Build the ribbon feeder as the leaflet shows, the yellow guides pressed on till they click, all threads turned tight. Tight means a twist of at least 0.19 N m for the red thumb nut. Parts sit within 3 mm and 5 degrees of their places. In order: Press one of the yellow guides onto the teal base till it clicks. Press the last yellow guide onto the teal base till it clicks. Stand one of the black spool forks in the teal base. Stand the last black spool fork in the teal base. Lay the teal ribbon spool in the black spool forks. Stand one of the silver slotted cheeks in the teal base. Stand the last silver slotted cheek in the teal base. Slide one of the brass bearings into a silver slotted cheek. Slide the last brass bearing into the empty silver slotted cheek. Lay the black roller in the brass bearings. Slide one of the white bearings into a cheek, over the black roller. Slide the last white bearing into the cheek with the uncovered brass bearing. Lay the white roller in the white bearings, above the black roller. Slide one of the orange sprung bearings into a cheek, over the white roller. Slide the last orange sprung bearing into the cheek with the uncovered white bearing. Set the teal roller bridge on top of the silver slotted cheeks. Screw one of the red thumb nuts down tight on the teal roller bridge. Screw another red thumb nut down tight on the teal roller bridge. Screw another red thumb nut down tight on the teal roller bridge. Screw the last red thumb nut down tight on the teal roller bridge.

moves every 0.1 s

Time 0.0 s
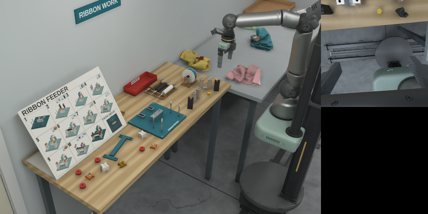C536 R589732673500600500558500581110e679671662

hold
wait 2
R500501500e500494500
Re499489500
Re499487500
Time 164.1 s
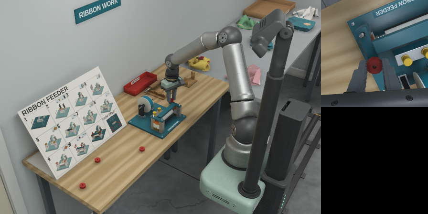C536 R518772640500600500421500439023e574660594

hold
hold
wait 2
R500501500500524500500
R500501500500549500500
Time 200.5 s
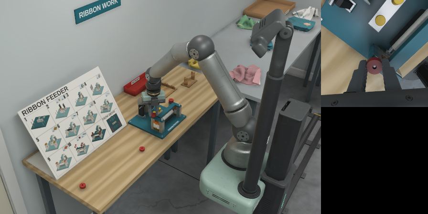C536 R494772608500600500600500506023e540654558

R500500499500557500500
R500500499500558500500
R500500499500557499500
R500500499500557500500
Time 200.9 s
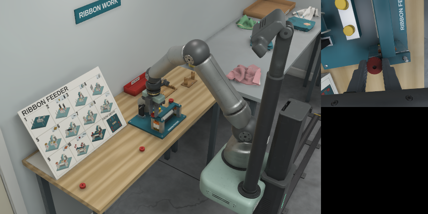C536 R494772608500600500567500426023e535656552

R500500499500558500500
R500500499500557500500
R499500499500557500500
R499500499500558500500
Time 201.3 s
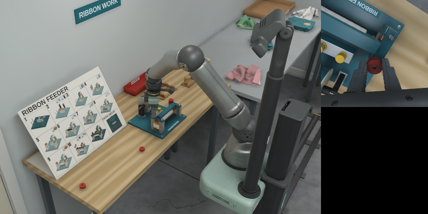C536 R494772608500600500485500401023e529659545

R499500499500558499500
R499500500500557499500
R499500500500553500500e484513483
R500500500501533500500
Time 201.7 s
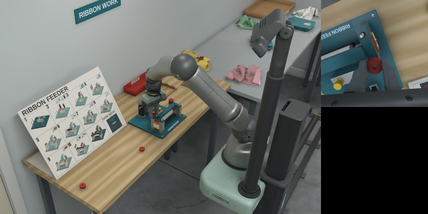C536 R494772608500600500418500443023e522664538

R500500500501511500510
R500500500500501500509
hold
hold
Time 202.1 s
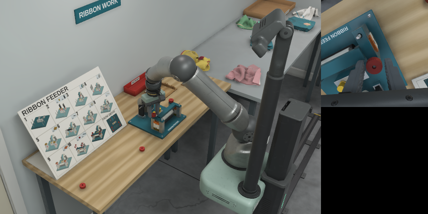C536 R494772608500600500416500446032e521665537

R500500500500496500500
R500500500500476500500
R500500500500454500500
R500500500500445500500
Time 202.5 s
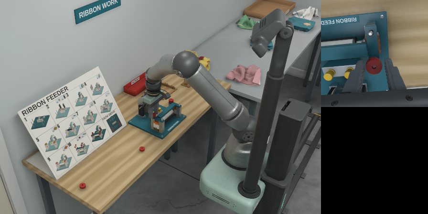C536 R494772608500600500450500414032e524662540

R500500500500444500500
R500500500500444500500
R500500500500443500500
R500500500500443500500
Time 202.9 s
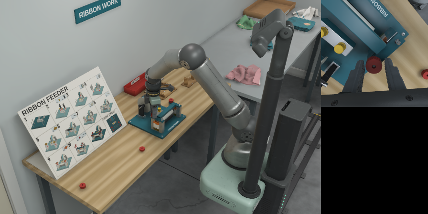C536 R494772608500600500534500406032e531658547

R501500500499444500500
R500499500499444500500
R500500501500444500500
R500500500500444500500
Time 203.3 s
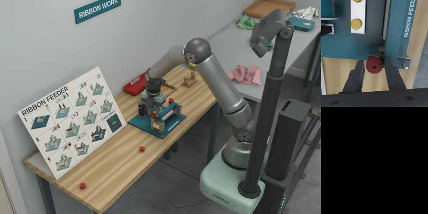C536 R494772608500600500594500466032e536655553

R500500500500443500500
R500500500500443500500
R500500500499444500500
R500500500499444500500
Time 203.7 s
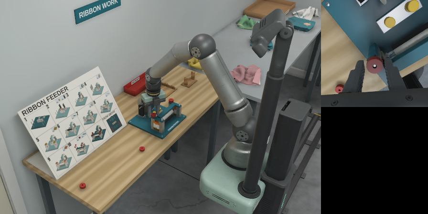C536 R494772608500600500591500541032e541654560

R500500500500444500500
R500500499500444500500
R500500500500444500500
R500500501500443500500
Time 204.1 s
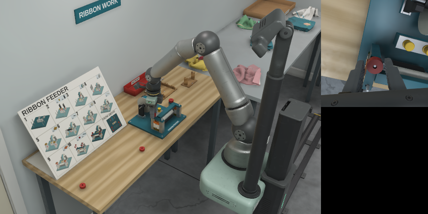C536 R494772608500600500517500599032e546653565

R500500500500444500500
R500500500500444500500
R500500500500444500500
R500500500500444500500
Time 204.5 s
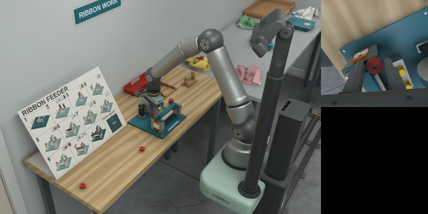C536 R494772608500600500444500583032e551653571

R500500500499443500500e508502510
R501500500499443500500
R500500500500444500500
R500500500500444500500
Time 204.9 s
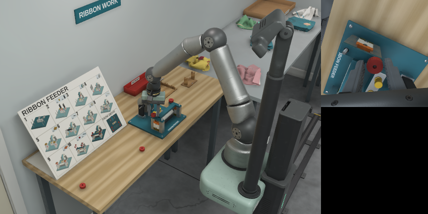C536 R494772608500600500400500499032e555654576

R500500500500444500500
R500500500500444500500
R500500500500447500497
R500500500500468500500
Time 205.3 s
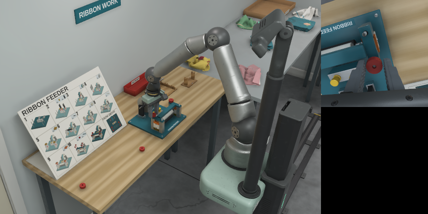C536 R494772608501600500431501428029e559656582

R500500500500490500489
hold
hold
hold
R500501500500524500492
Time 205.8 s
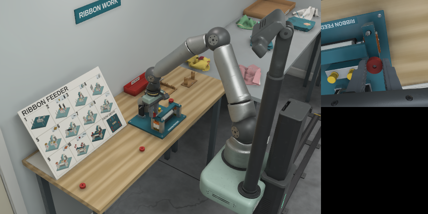C536 R494772608501600500430501429025e560656583

R500501500500549500500
R500501500500556500500
R500501500500556500500
R500501500500556500500
